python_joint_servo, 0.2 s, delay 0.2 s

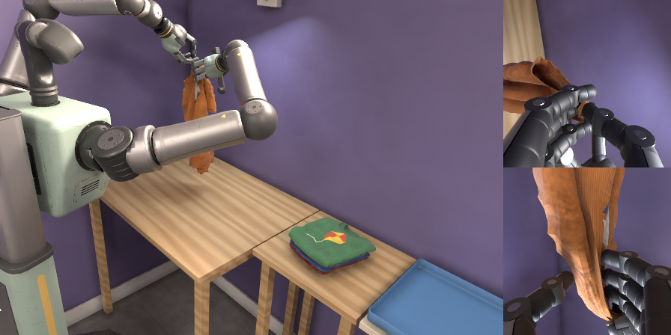R joints 119 59 -88 104 -41 27 11, 601 -114 489, 42 81 -41, -89 46 -1, 30, tips 0 -24 144, 23 24 146, 0 24 146, -23 25 146. L joints 153 2 -104 85 -72 13 -25, 580 -79 547, 78 -10 -62, 56 -33 76, 0, tips 0 3 143, 23 1 144, 0 -13 149, -23 1 144. Torso joints 674. Base. Camera -549 -923 788, 80 41 -43, 48 -87 6
right.servo_j([2.085, 1.032, -1.537, 1.812, -0.717, 0.478, 0.191])
right.gripper.move(0.030)
right.move_thumb(0.000, -0.024, 0.144)
right.move_index(0.023, 0.024, 0.146)
right.move_middle(0.000, 0.024, 0.146)
right.move_ring(-0.023, 0.025, 0.146)
left.servo_j([2.675, 0.036, -1.815, 1.486, -1.253, 0.226, -0.435])
left.gripper.move(0.000)
left.move_thumb(0.000, 0.003, 0.143)
left.move_index(0.023, 0.001, 0.144)
left.move_middle(0.000, -0.013, 0.149)
left.move_ring(-0.023, 0.001, 0.144)
torso.move(0.674)
base.move(0.000, 0.000, 0.000)

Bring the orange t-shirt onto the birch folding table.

right.servo_j([2.085, 1.033, -1.536, 1.815, -0.717, 0.476, 0.194])
right.gripper.move(0.016)
right.move_thumb(0.000, -0.013, 0.142)
right.move_index(0.023, 0.017, 0.145)
right.move_middle(0.000, 0.017, 0.145)
right.move_ring(-0.023, 0.018, 0.145)
left.move_thumb(0.000, -0.006, 0.138)
left.move_middle(0.000, 0.002, 0.143)
